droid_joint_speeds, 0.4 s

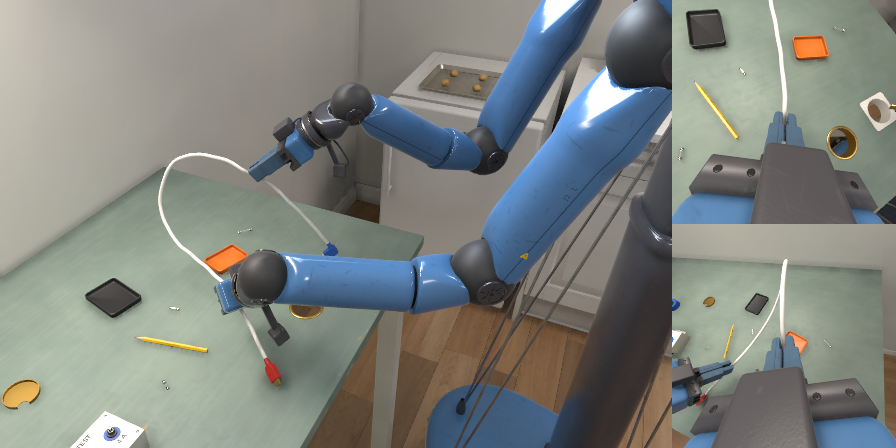R joints -28 18 105 -17 -74 18, 637 11 234, 78 10 -62, 12 -99 0, 6. L joints 12 19 78 39 -79 -66, 636 196 76, 42 -54 -73, -79 -61 0, 6. Torso joints 782. Base. Camera 342 918 772, 13 -81 -57, -99 -16 0

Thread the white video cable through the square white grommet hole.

[0.02, -0.03, -0.20, -0.01, 0.22, 0.05, 1.00, 0.00, 0.00, 0.01, 0.00, 0.00, 0.00, 1.00, 0.000, 0.000, 0.000, 0.000]
